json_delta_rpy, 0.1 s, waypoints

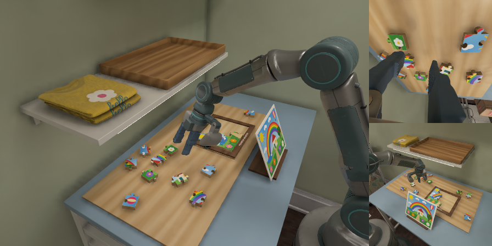R 605 125 87, 15 33 -93, -97 25 -7, 57. Base. Camera 75 653 694, 60 -59 -54, -71 -71 -1

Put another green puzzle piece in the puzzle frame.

{"arm": {"position": {"x": 10.3, "y": 32.9, "z": -4.7}, "rotation": {"roll": -12.8, "pitch": -8.8, "yaw": 29.5}}, "base": {"forward": 0.1, "left": 0.5, "turn_left": 0.0}}
